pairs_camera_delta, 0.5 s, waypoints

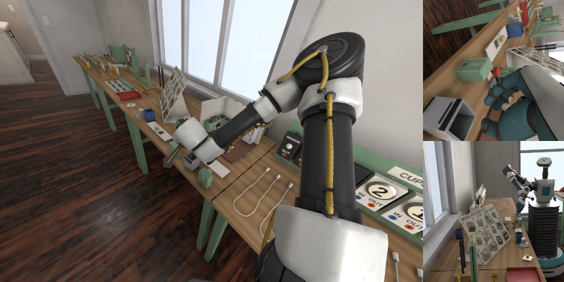R -95 24 600, 26 42 87, -77 -46 45, 17, tips 15 31 124, 24 63 126, 6 63 125, -10 40 66, -22 39 60. Base. Head -45 30. Camera 503, 13 -79 -60

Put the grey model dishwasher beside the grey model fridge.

position x=-6 y=+35 z=+27 rotation rx=+0.0 ry=+0.0 rz=-0.1 grip=-1 thumb thumb_x=+0 thumb_y=+0 thumb_z=+0 index index_x=+0 index_y=+0 index_z=+0 middle middle_x=+0 middle_y=+0 middle_z=+0 ring ring_x=+0 ring_y=+0 ring_z=+0 little little_x=+0 little_y=+0 little_z=+0
